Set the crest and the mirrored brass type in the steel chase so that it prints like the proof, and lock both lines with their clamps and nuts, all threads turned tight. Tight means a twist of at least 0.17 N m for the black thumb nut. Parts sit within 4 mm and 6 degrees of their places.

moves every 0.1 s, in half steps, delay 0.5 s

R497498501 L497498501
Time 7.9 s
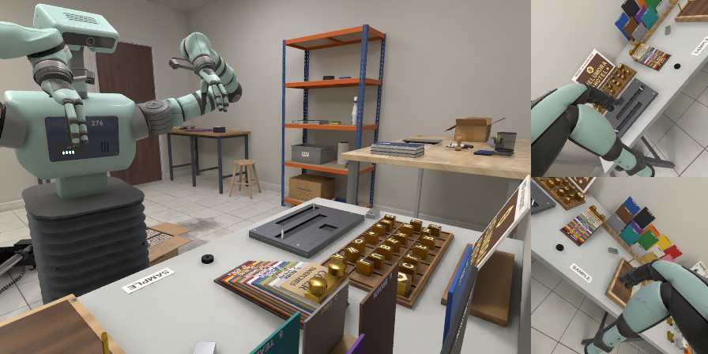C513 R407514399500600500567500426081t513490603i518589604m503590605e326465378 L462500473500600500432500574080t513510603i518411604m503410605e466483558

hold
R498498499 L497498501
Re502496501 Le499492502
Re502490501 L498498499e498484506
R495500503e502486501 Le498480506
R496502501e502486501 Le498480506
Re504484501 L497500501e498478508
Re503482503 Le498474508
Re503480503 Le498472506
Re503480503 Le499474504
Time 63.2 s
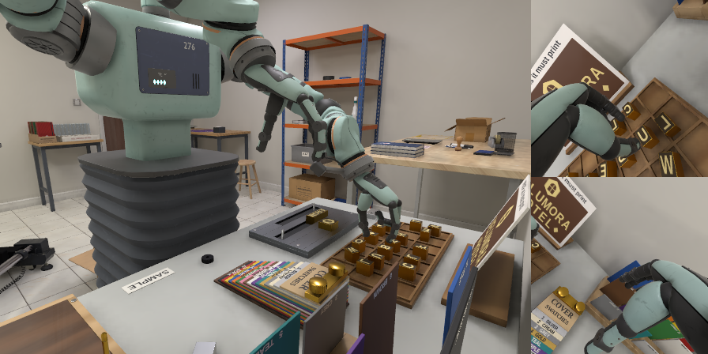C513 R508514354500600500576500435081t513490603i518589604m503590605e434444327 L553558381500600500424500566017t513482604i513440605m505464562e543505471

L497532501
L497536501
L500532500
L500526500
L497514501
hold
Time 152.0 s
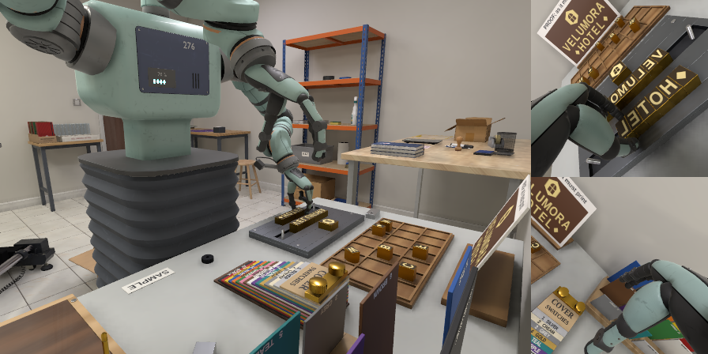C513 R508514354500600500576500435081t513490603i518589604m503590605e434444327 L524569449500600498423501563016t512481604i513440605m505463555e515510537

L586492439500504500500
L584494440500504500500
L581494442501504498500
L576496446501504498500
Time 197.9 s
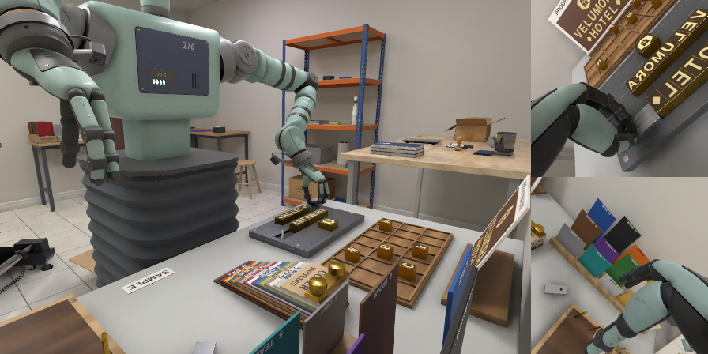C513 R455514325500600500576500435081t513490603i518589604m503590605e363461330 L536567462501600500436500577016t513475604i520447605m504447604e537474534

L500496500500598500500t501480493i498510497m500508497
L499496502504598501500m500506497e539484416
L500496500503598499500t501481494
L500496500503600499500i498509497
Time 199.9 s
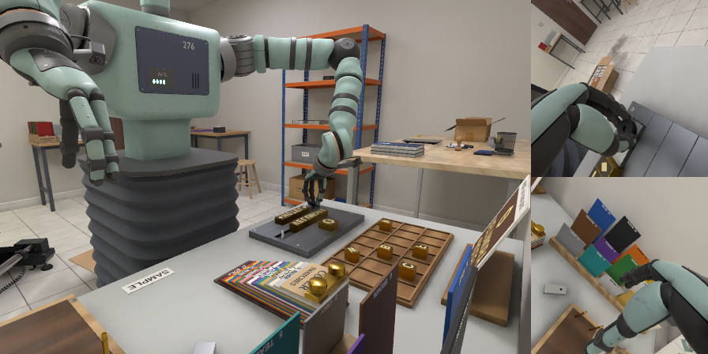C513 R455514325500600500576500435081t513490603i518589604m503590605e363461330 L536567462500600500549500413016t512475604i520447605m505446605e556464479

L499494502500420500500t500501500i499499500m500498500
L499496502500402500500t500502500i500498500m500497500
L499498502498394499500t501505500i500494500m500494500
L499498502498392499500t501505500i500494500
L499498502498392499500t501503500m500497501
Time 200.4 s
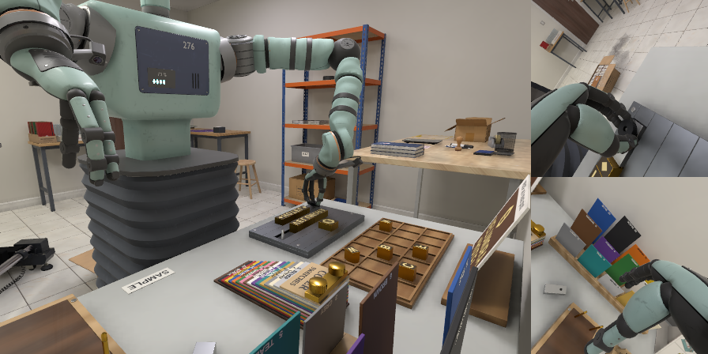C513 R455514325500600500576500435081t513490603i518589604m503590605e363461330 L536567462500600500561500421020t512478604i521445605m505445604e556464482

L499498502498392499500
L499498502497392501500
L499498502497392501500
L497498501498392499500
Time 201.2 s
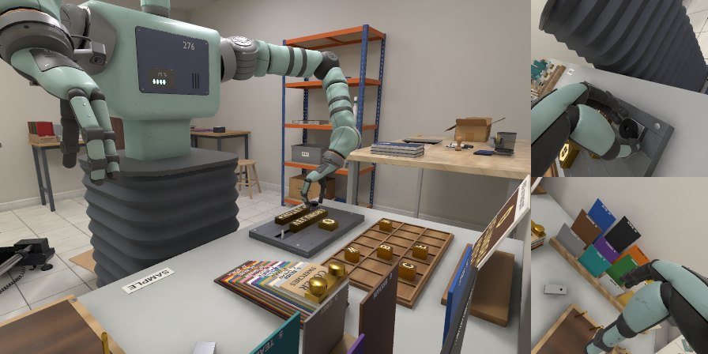C513 R455514325500600500576500435081t513490603i518589604m503590605e363461330 L536567462500600500577500564031t513483604i520439605m505439606e549466518

L497496501500392500500
L497498503500392500500
L495498503500392500500
L497498501501392498500
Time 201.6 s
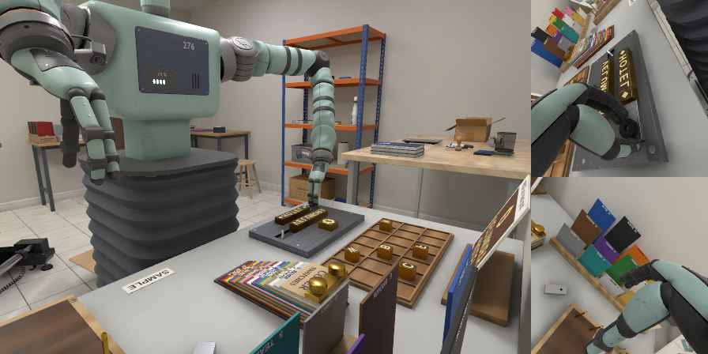C513 R455514325500600500576500435081t513490603i518589604m503590605e363461330 L537567462500600500505500600031t513483604i520438605m505439606e544463526

L497498501501392498500e505580470
L496496501501396498500
L494498500501414498500e490584478
L496500501501434498500e475580494
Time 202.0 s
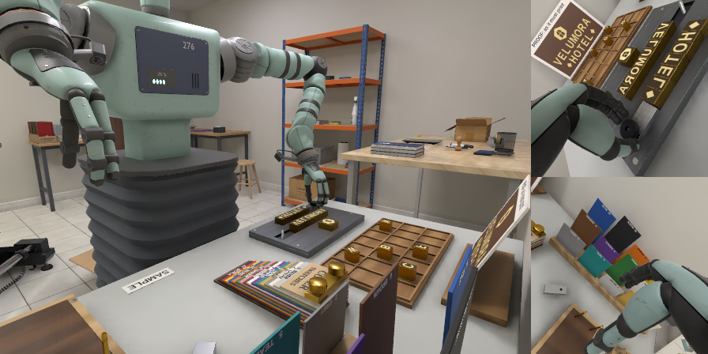C513 R455514325500600500576500435081t513490603i518589604m503590605e363461330 L537567462499600500430500572031t513483604i520438605m505439606e543471527

L496500499501444498500e455588511
L497498501501460498500e451576516
hold
hold
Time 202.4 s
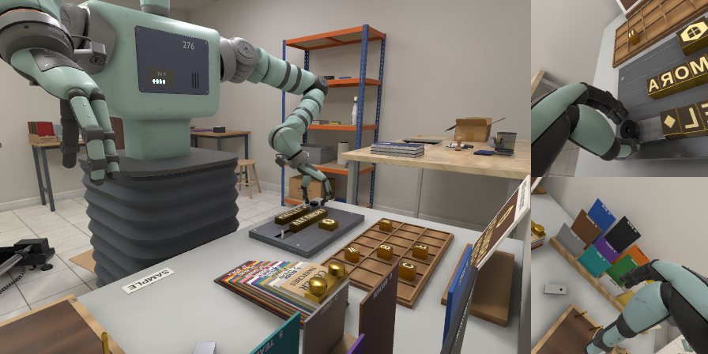C513 R455514325500600500576500435081t513490603i518589604m503590605e363461330 L537567462499600500401500511031t513483604i520438605m505439606e544483522

hold
Lt500498500i500502500m500502500e494506505
L497498501t500494500i500505500m500506500
L497498501i500505500
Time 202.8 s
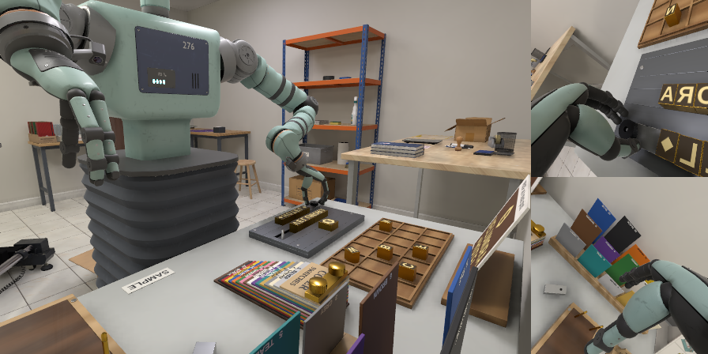C513 R455514325500600500576500435081t513490603i518589604m503590605e363461330 L536567462500600500403500475031t513483604i520438605m505439606e536501523

L497498501499506502500t500495500i500505500m500506500e496498507
L499498502499538502500t499500500m500502500e493478529
L499498502498572499500t500494498i499503499m500503498
L499498502498592499500t501485495i499506498m500507497
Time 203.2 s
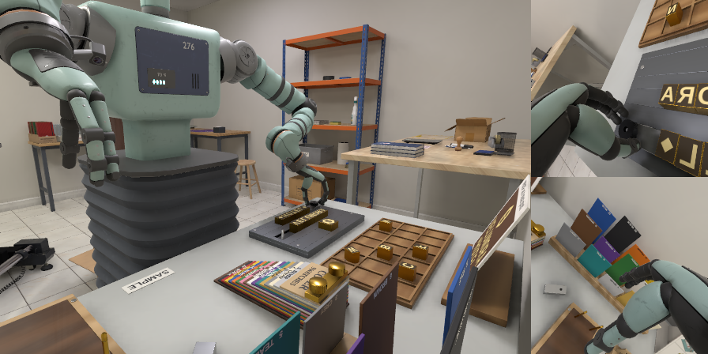C513 R455514325500600500576500435081t513490603i518589604m503590605e363461330 L536567462500600500403500475029t513482604i520439605m505440606e535502524

L499496502500598500500t502476491i498510496m499510495
L500496500500600500500
L500496500498600499500i499511497m500510496
L500494500498600499500
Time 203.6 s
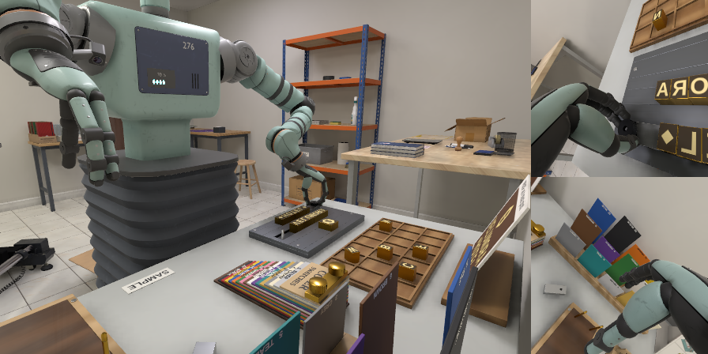C513 R455514325500600500576500435081t513490603i518589604m503590605e363461330 L536568462500600500400500495021t513478605i520445605m505445606e533501527

L500494500500600500500t501478492
L500496500499598502500
L498496499499598502500
L499496497500600500500
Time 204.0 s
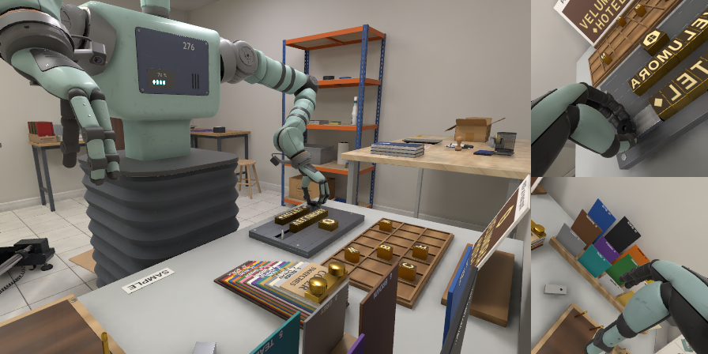C513 R455514325500600500576500435081t513490603i518589604m503590605e363461330 L536568462500600500423500563016t514476604i519446604m504447604e537482533

L499496497500600500500e551462417
L498494499500598500500e545472418
L497496501502598501500
L497496501502598501500
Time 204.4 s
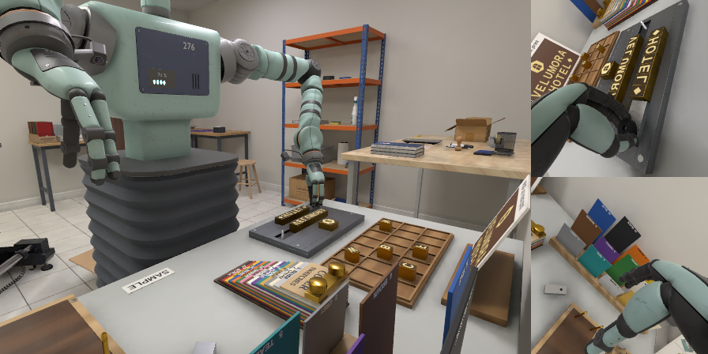C513 R455514325500600500576500435081t513490603i518589604m503590605e363461330 L536568462500600500497500600016t513476604i521446605m506447605e541467531

L497494501503598499500e525500426
L499496502503600499500
L499496502503600499500e517508426
L499496502503598499500t502480493i498508497m499508497e512512437
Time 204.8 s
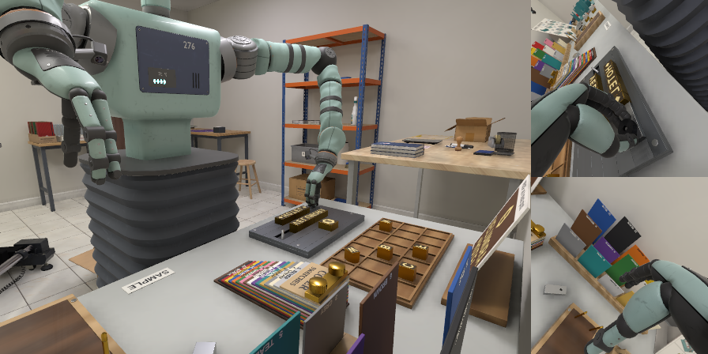C513 R455515325500600500576500435081t513490603i518589604m503590605e363461330 L536568462500600499559501581016t513476604i521447605m506448605e548461518

L499496502500596500500t502483494i498507497m499507497
L499496502500596500500t502486496i498506498m499506498e506506439
L497496501501596498500t502485496i499507498
L499494502501592498500e500500439
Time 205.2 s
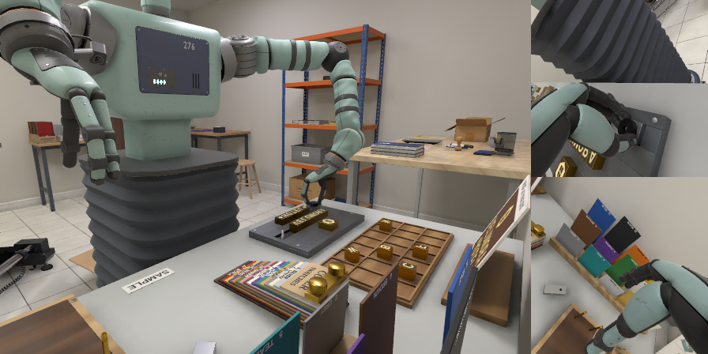C513 R455514325500600500576500435081t513490603i518589604m503590605e363461330 L536568462500600499598500518016t513476604i521447605m506447605e554461502

L499494502503582499500t501482494i499509497m500507497e498504453
L499496502501548498500t501485495i499508497m500506497
hold
L499496502500502500500
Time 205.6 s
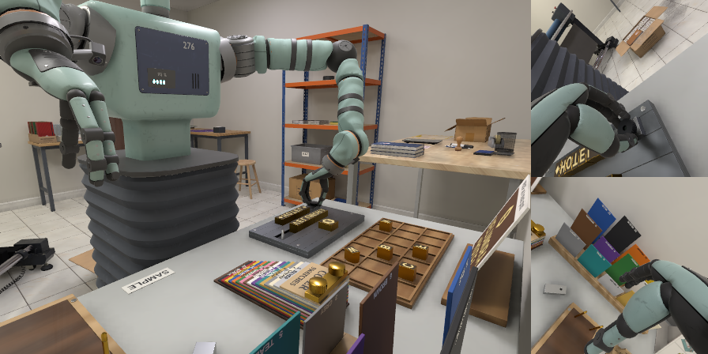C513 R455514325500600500576500435081t513490603i518589604m503590605e363461330 L536568462500600499579500438017t513476604i520446605m505447605e557463484

hold
hold
L499494502t501488497i499506499m500504499
L499494502500492500500t500496499i500502499m500502499
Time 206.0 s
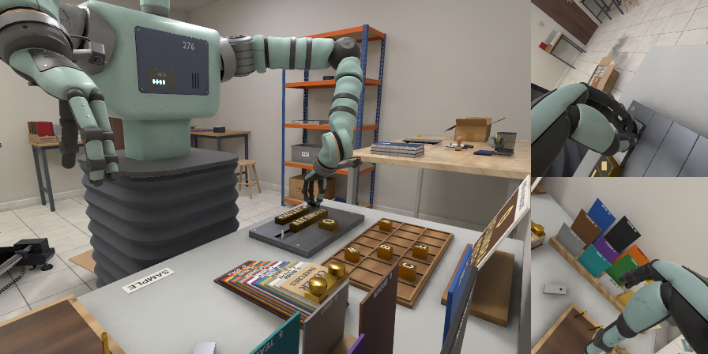C513 R455514325500600500576500435081t513490603i518589604m503590605e363461330 L536568462500600500549500413016t513476604i520446605m505447605e556463478

L499494502500458500500t500501500i500499500m500499500
L499494504500420500500t500501500
L499496504498402499500t501502500i500498500m500499500
L499498504498394499500t501502500i500497500m500498500
L499498502500392500500t500505500i500495500m500494500
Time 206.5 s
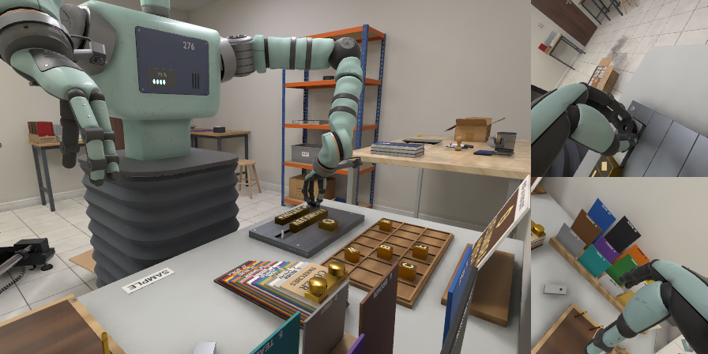C513 R455514325500600500576500435081t513490603i518589604m503590605e363461330 L536568462500600500549500413017t513476604i520446605m505447605e556463478

L499498502500392500500t500504500
L500498500498392499500
L499498502497392501500t500501500m501499500
L497496501497392501500e472486569
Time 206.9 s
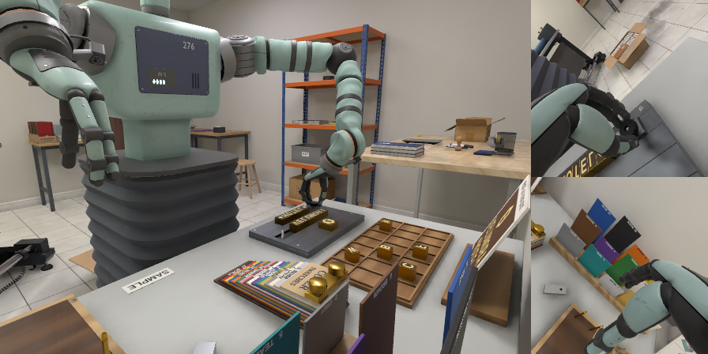C513 R455514325500600500576500435081t513490603i518589604m503590605e363461330 L536567462500600500590500457021t513478604i521444605m505445605e556466495

L497496501498392499500i499500500
L499498502498392499500
L497498501498392499500
L498496499500390500500
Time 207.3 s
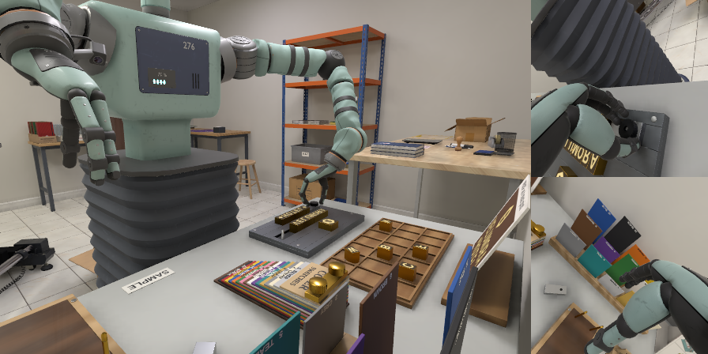C513 R455514325500600500576500435081t513490603i518589604m503590605e363461330 L536567462500600501596499527030t513482604i521440605m505439605e552466509

L498496499500392500500
L497498501498392499500e491524516
L497498501499392497500
L497496501501392498500
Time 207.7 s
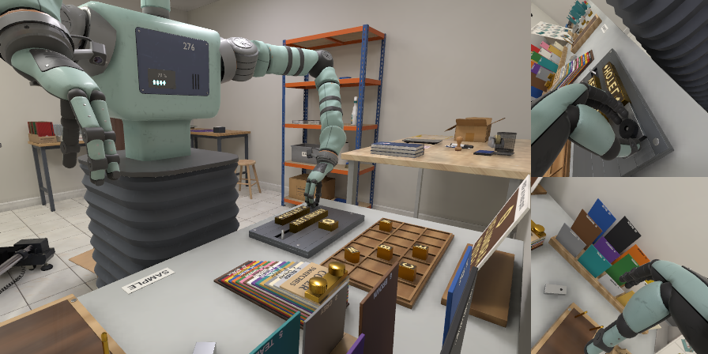C513 R455514325500600500576500435081t513490603i518589604m503590605e363461330 L536567462500600500536500593030t513483604i520439605m506439605e545463525

L497498501500392500500
L496498501501392498500
L496496501501394498500e500588466
L496498501501402498500e482598478
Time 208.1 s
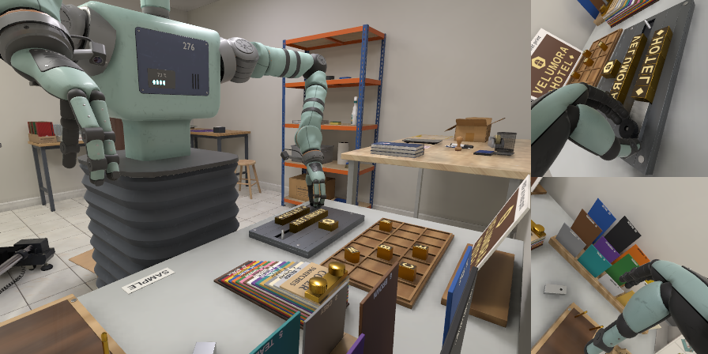C513 R455514325500600500576500435081t513490603i518589604m503590605e363461330 L536567462499600500465500594030t513483604i520439605m506439605e543466528

L496500499501414498500e452614500
L497500501501444498500e451588510
L497498503501478498500
hold
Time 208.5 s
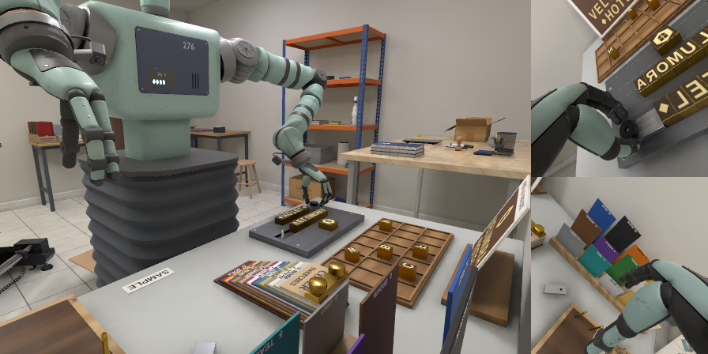C513 R455514325500600500576500435081t513490603i518589604m503590605e363462330 L537567462499600500407499537030t513483604i520439605m506439605e543480525

hold
Lt500498500m500502500e492506504
Lt500495500i500504500m500505500
Lm500505500
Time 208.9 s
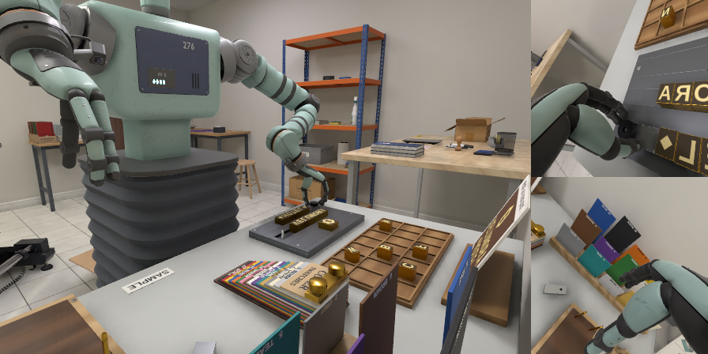C513 R455514325500600500576500435081t513490603i518589604m503590605e363461330 L536567462500600499403500477030t513483604i520439605m506439605e536500524

L497498501500506500500t500495500m500505500e496502507
L499498502500538500500t500496500i500504500m500504500e494482527
L499498502500574500500t499496500m500501500
L499498502500592500500t499501500i500504501
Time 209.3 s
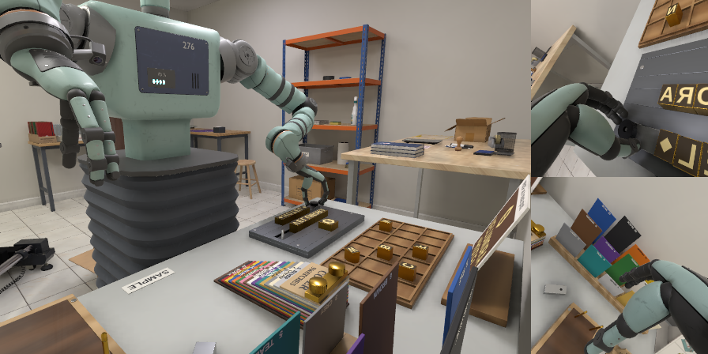C513 R455514325500600500576500435081t513490603i518589604m503590605e363461330 L536567462500600500403500475030t513482604i520439605m506440605e535502524

L499498502500598500500t499496499i500501500m500503499
L501498504500598500500t499486496i499504499m499508497
L499498504499598502500t501477492i499508497m499511496
L499496502499600502500t500475490i499509496m499511495
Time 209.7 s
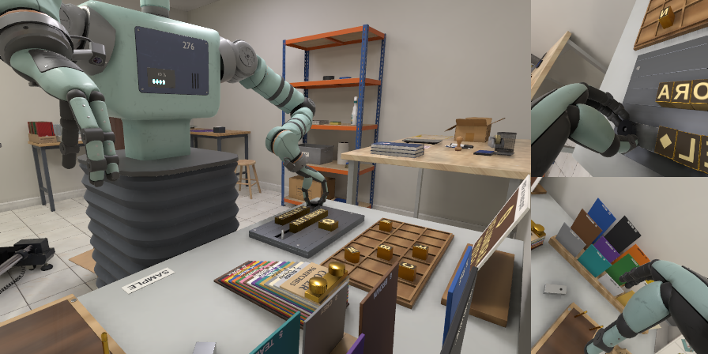C513 R455515325500600500576500435081t513490603i518589604m503590605e363462330 L536568462500600500400500495020t514477605i520444605m506445606e534497529

L501496503500600500500t500476491i499510496m500512495
L501496503500600500500
L501496503499600502500t499477491i499509497
L502496501497598501500
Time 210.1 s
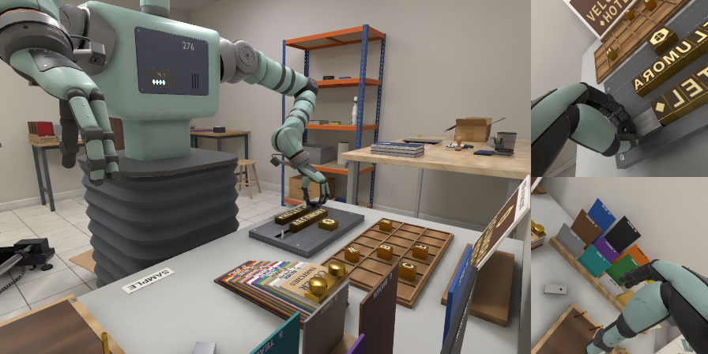C513 R455514325500600500576500435081t513490603i518589604m503590605e363461330 L536568462500600500417500556018t515477605i520446605m505446605e537482533

L503496499497598501500e550460419
L503496499500598500500
L502496501503600499500
L500496500503600499500
